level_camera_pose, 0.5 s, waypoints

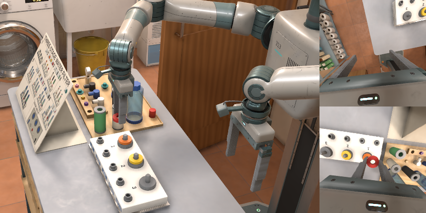R -84 960 1323, 0 100 0, -38 -1 93, 45. L 265 804 902, 0 100 0, -34 0 94, 128. Base. Camera 1110, 3 57 82, 100 -6 0
R479740581500600500462499593045 L566701475500600500466500594128 B500500500

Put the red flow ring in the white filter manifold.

R501746534500600500462500592039
